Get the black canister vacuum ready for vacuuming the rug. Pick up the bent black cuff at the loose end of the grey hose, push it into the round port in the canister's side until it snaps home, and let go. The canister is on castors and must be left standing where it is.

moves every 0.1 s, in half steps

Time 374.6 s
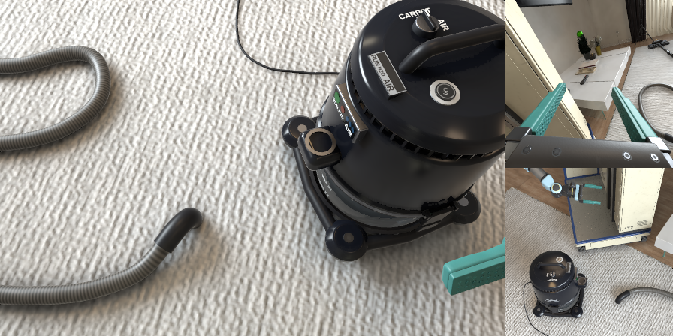C565 R531557251405514471480543588080e666513236

R501504502
R493512511504502499500
R482524521512506498500
R468538536522510495500
R455552550532516494500
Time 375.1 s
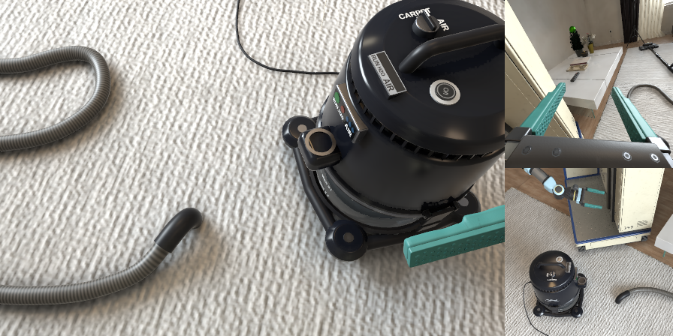C565 R525562257404520479486532594080e664515239

R445562558537518492500
R442566561541520489500
R440570562544520486500
R440570562545518483500
R442572561546518481500
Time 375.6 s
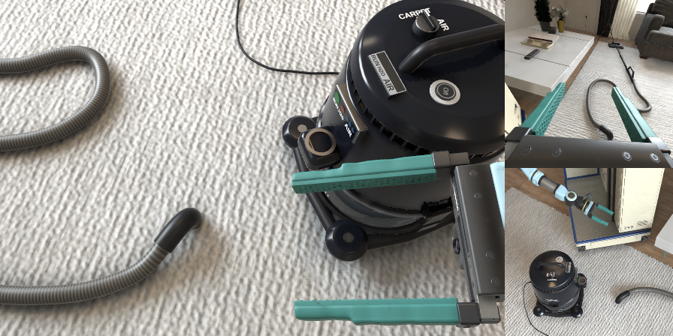C565 R509580273406534506504493600080e653525253

R443572559548518478500
R442572555548516474500e399480596
R442574553549516471484e375476602
R445574550551516469500
R449572544550514467500
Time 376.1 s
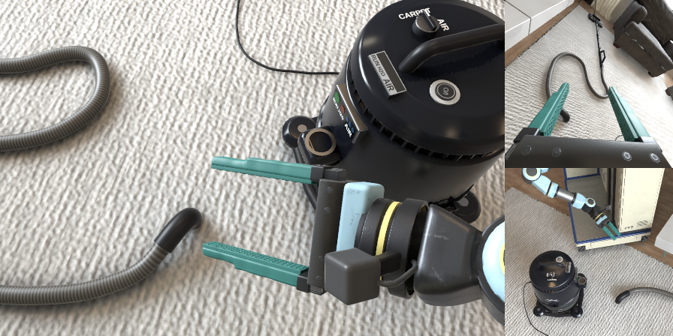C565 R493600286420546537509447584064e625526275

R454568540547514464500
R457566535544514462500
R459564528545512458500
R463560523543510457500
R468558517543510457500
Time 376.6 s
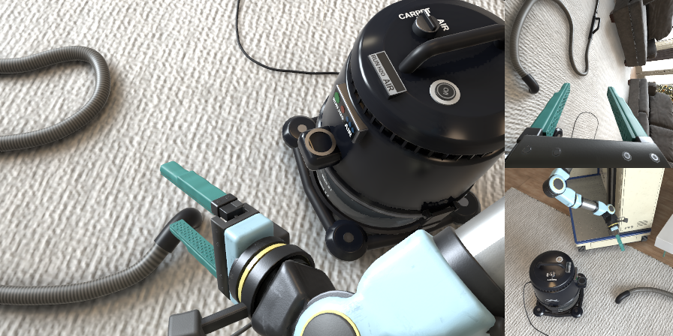C565 R482614293440550563493419558064e585529286

R468554512542510455500
R473550507540510455500
R475546502538510454500
R480540498534510455500
R484534495531510460500
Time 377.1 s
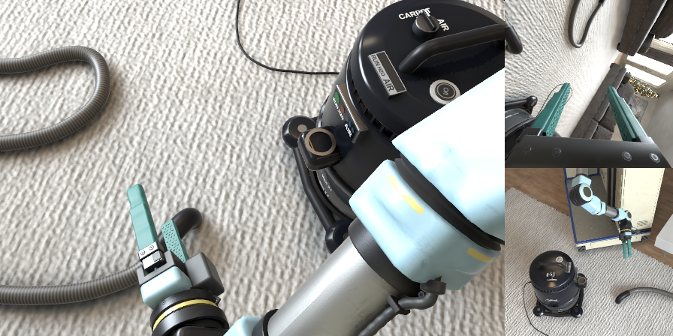C565 R475627294466542584460412527064e551539280

R488528496525508469500
R492520496516506478500
R496512499508504487500
hold
hold
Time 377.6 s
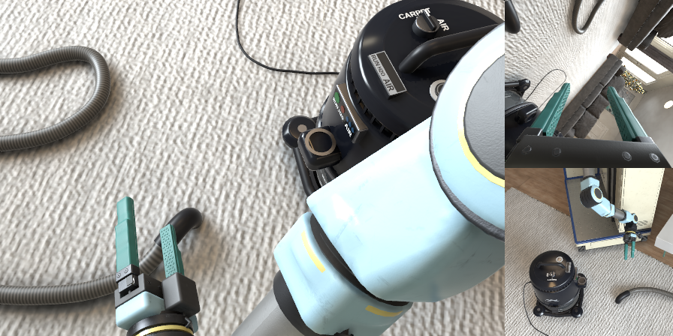C565 R473630293477534591446418517064e539545273

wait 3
R501506504
hold
R501506502
hold
hold
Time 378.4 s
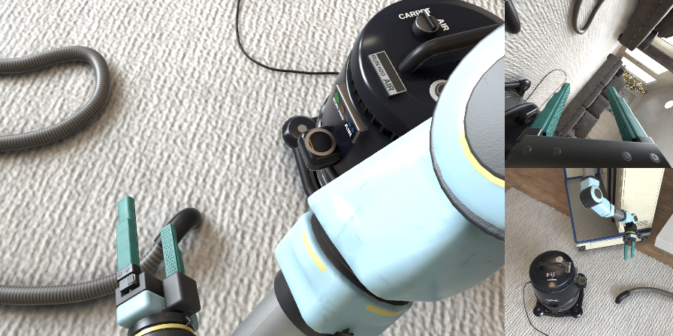C565 R473631293477535591446418517064e539545273

hold
R501508502
R501516502e495510497
R500524500e496520499
R500530500e494526500
R501536502e494532500
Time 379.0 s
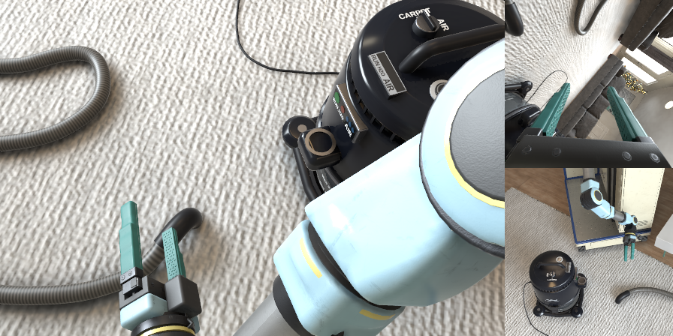C565 R473635293477535591446418517064e539549273

R501544502e495538497
R501552502e494544494
R500548500e492540496
R500548500e493540498
R501546502e496540499
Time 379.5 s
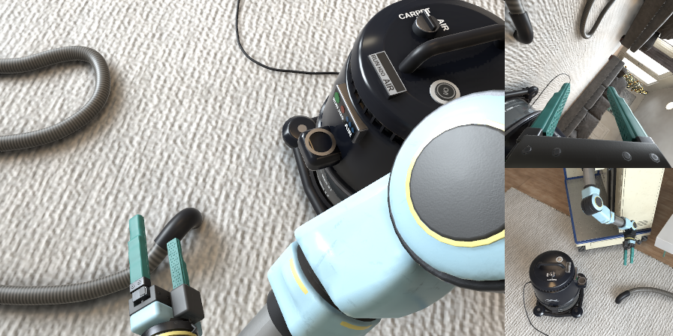C565 R473646293477534591446418517064e538561273

R501544502e496538499
R501542502e496538499
R501544502e496538499
R500542500e496536499
R500542500e494536500
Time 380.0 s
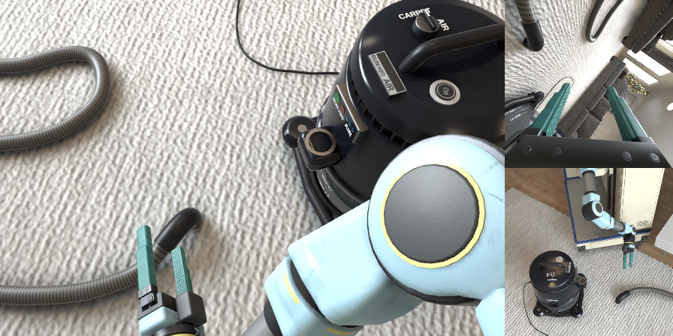C565 R473659293477534591446418517064e539573273

R500544500e496538499
R501544502e496538499
R501546502e496538499
R501544502e496538499
R500542500e496536499
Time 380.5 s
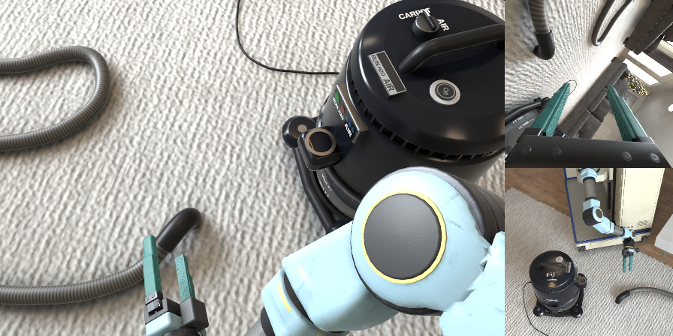C565 R473669293477535591446418517064e538584273

R500544500e496536499
R500544500e496538499
R501544502e496538499
R499542503e496536501
R500546500e496540499
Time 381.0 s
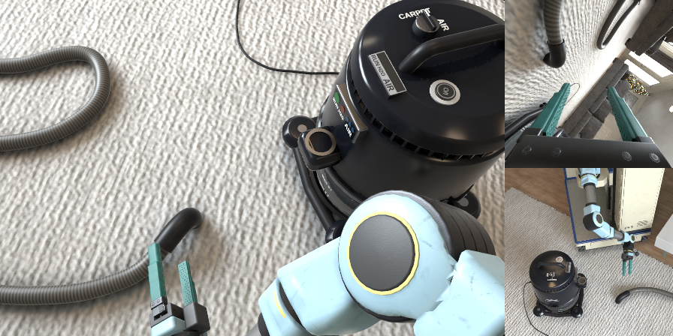C565 R473681293477534591446418517064e538595273

R500546500e496540499
R500544500e496538499
R501542502e496536501
R501544502e496538501
R500546500e498540501
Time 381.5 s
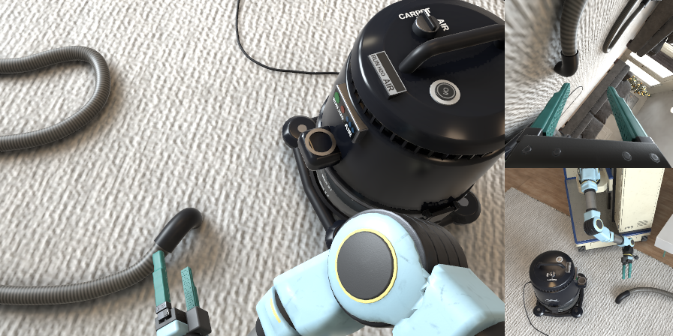C565 R473693294477534591446418517064e538607273

R500546500e497540499
R500544500e496536499
R500542500e496534501
R500536500e499530503
R501528502e499524504
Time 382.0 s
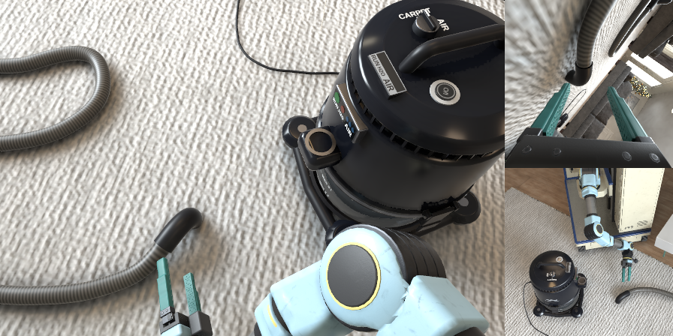C565 R473703293477535591446418517064e538617273

R500520500e497516503
R500512500
hold
hold
hold
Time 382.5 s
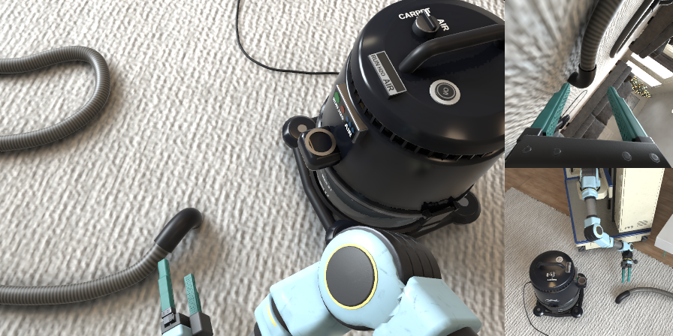C565 R473705293477534591446418517064e538620273

hold
R491512518500500500496
R484520535
R480526547
R478526549
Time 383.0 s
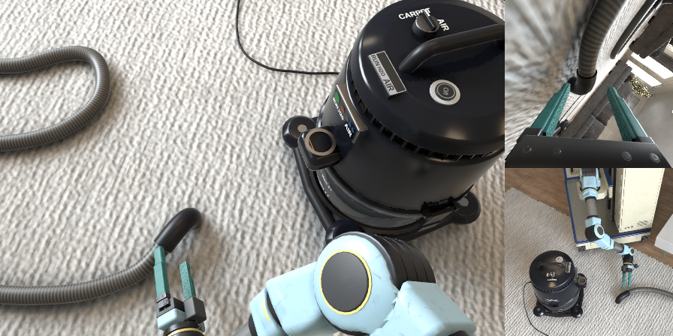C565 R470709302477534591446418517061e537621272

R481524544500500500500
R487520536
R489518531
R491516530
R493514530
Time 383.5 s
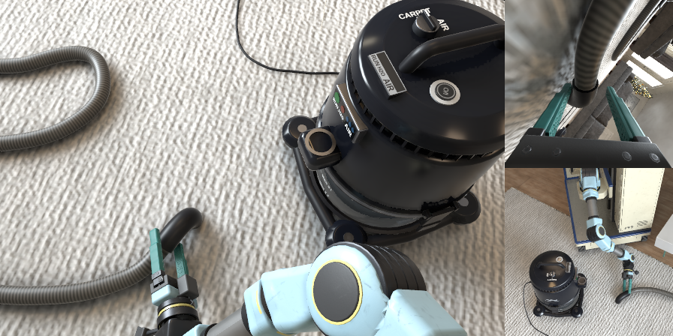C565 R466713311477534591446418517060e536623270

R493514530
R494514527
R494512521
R497508511
R499506504
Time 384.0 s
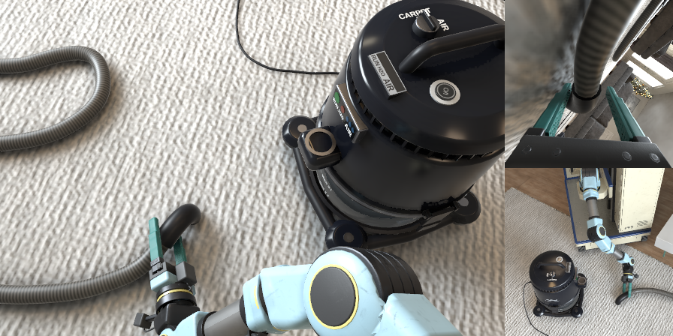C565 R465715316477534591446418517060e535625269

hold
R500504500500500500460
R500504500500500500460
R498504501500498500460
R498504501500498500460
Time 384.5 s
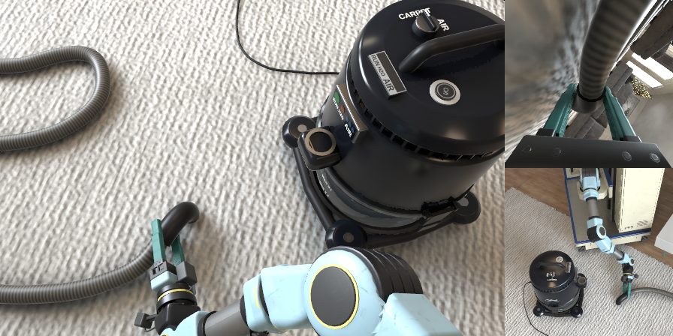C565 R465715316477534591446418517044e535625269

R500504500500500500490
R500504500500500500490
R498504501500500500490
hold
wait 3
R502488499499500503500
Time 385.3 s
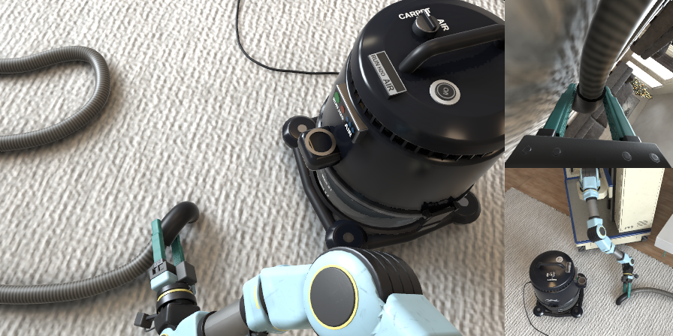C565 R465715316477534591446418517044e535625269

R504474501498500507500
R505466503499500509500
R506466504499502509500
R510464505499502509500
R513464506499502509500
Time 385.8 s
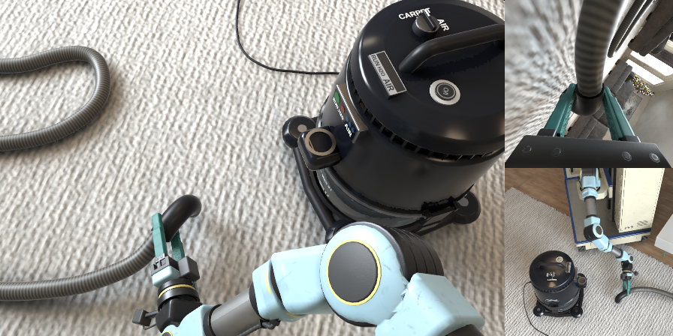C565 R466706317475534591451415519042e539617275

R517462507499502511500
R523458507497500511490
R525458506497500511500
R525458506499502511500e544466524
R526458508497502511500e543468522
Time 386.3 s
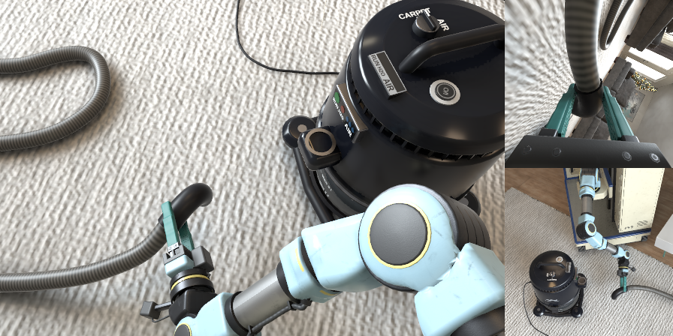C565 R472694318473533590459411521041e549609281

R528458508497502511500e540462520
R526456508498502513500
R525458506498502513500
R526458508498502513500
R528458508498502513500
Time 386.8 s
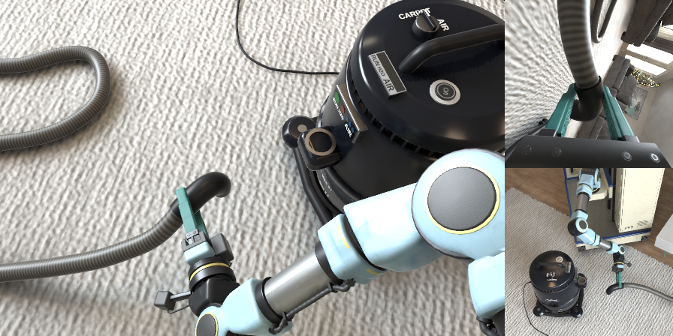C565 R479682320470533589467408523042e560600286

R528458510498504513500
R528458510498504513500
R530460509498504513500
R533460510498504513500
R533462510498502513500
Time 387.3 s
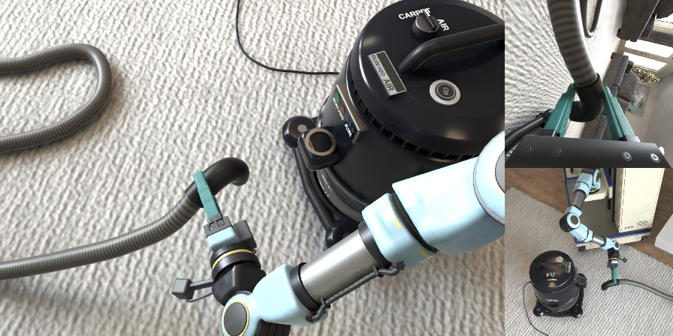C565 R487670322468532589475406525043e571591288

R531462511497502511500
R532460513499504511500
R533462512500504513500
R535462512498504513500
R533462512498504513500
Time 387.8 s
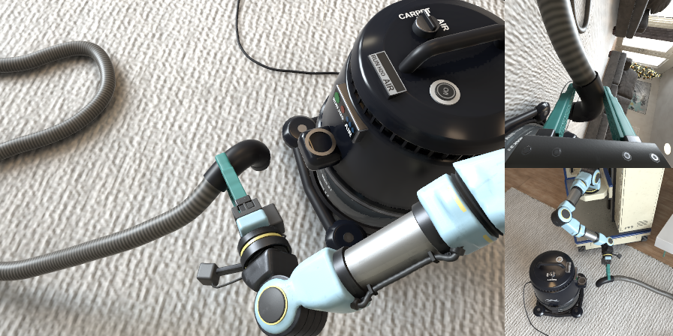C565 R496659324465531588482405526045e583581289

R535464512498504513500
R535466512497504511500
R535472512499504509500
R538480513501504508500
R537488511499504509500
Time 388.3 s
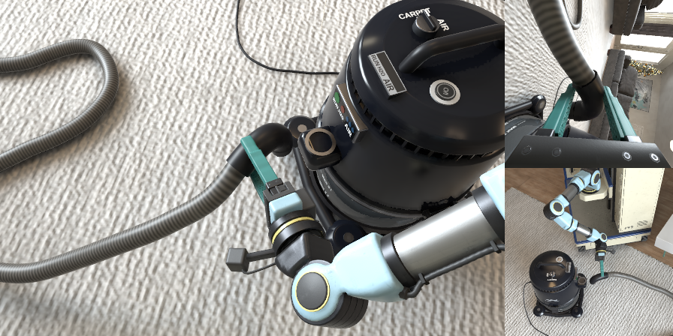C565 R505650327464530588487405528046e594573287

R538490513
R538492513501504508500
R535494512
R530496509
R521498508
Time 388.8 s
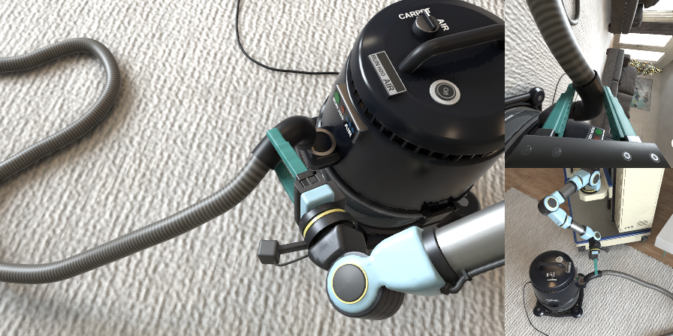C565 R514648328463530588489405528046e603570285

R513500508500506506500
hold
hold
hold
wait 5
R510506505
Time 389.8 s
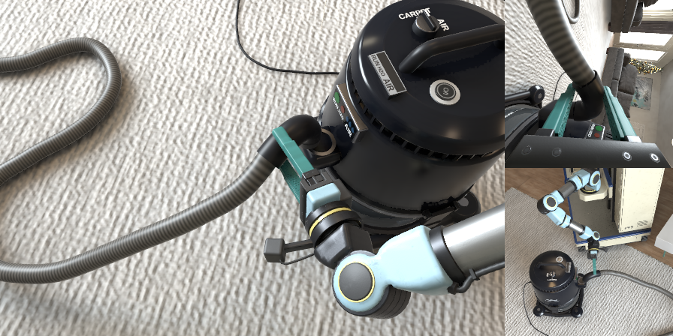C565 R515648329463530588489405528046e604569284

R516510505
R519512506
R521512508
R520512508
R515512506
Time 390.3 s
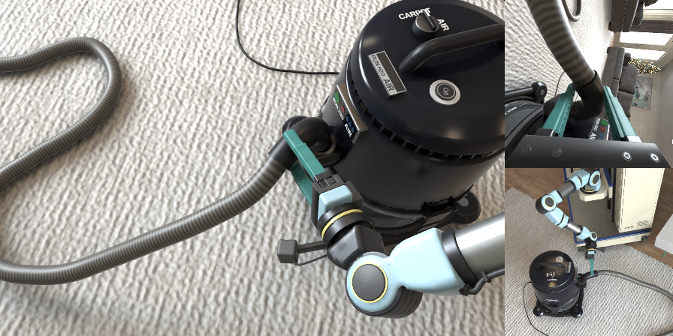C565 R520650329463530588490405528046e608570283

R513514506
R513514506
hold
hold
hold
R501508504
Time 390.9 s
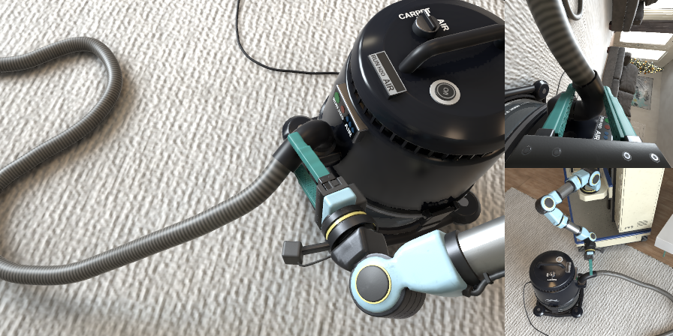C565 R521652329463530588490404528046e609572283

R501510504498504507500
R501508504497504511500
R502506506496506514500
R502504506497506516500
R502502506495506516500
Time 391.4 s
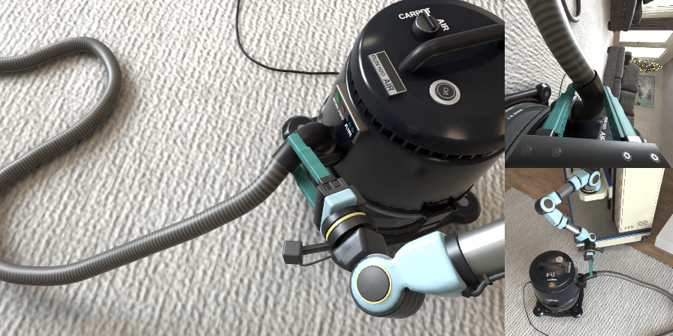C565 R521653329462529588494405529046e611574283

R499502504495504516500
R499504504497504516500
R501506504495506516500
R501506504495506516500
R501506504492506515500
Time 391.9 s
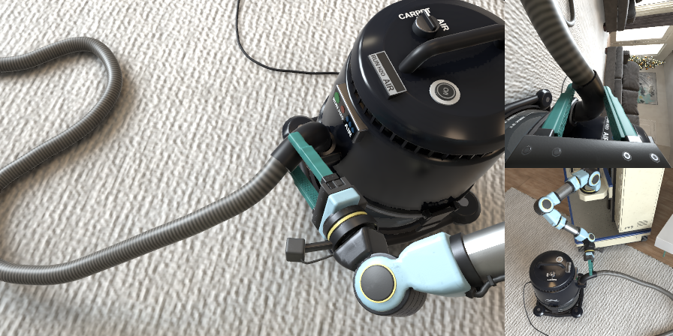C565 R521653330459527587504405531047e614577282

R501506504490504516500
R501506504491504518490
R500506506493504517490
R501506504492506515490
R501508504492504515500
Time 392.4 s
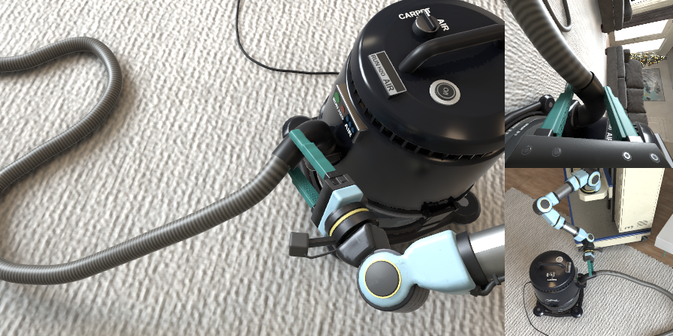C565 R520652330457527586513407535048e617579281

R499508503492504515500
R501510504492504515500
hold
R503510501
hold
hold
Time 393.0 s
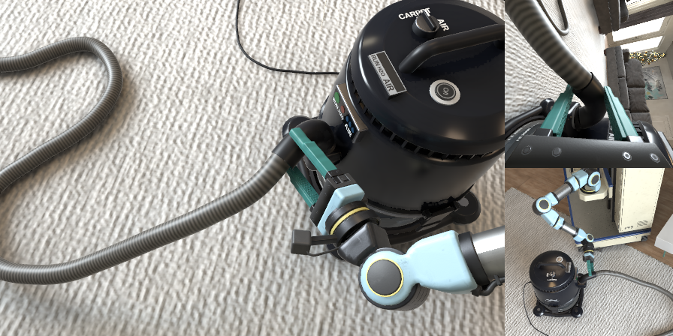C565 R520652331455525586518408536049e619581280

hold
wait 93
R503510501494504508500
R502510499496504512500
R504510499498504513500
R502510499499504515500
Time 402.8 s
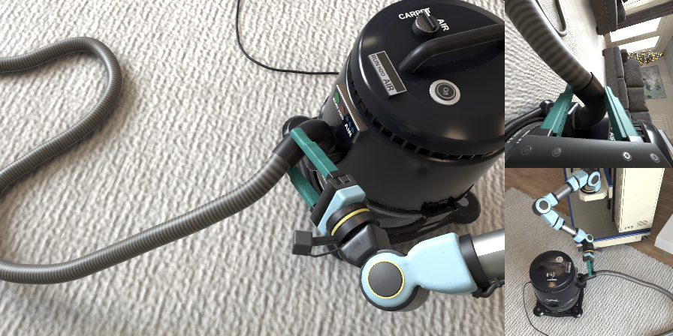C565 R520652331455522586520408534049e620583280

R502510499499504517500
R502510499499504517500
R502510499497504516500
R502510499497504516500
R502512499499504517500
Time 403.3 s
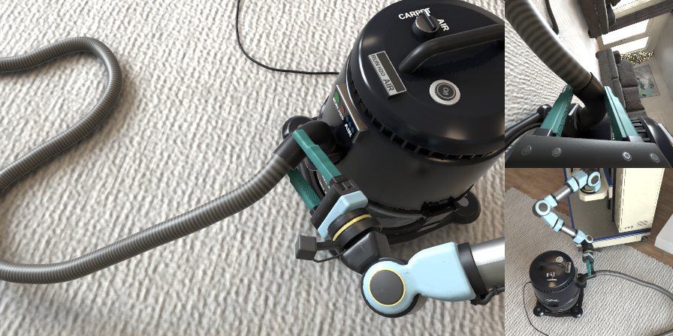C565 R521652330453515587527409530049e622589278

R502512499499504517500
R502512499497504518500
hold
hold
hold
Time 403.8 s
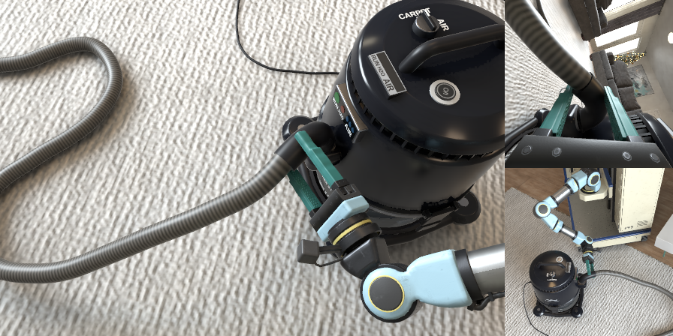C565 R521652330453509588532409527049e623593277

R500514500494504513500
R500514500497504516500
R501514497499502517500
R501514497497502518500
R500514500497504518500
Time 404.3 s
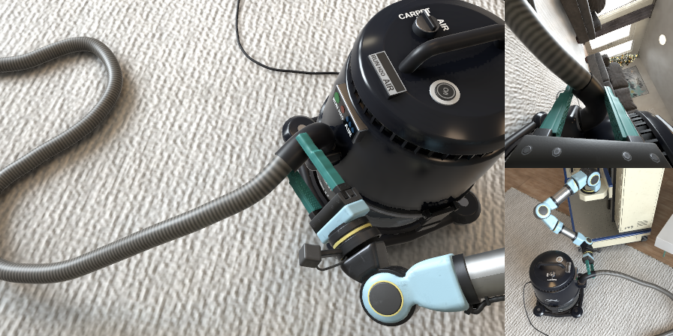C565 R521652330452503588537410523049e624597276

R500514500497504516500
R499514498497502516500
R499514498495502518500
R499516498495502518500
R499516498495502518500
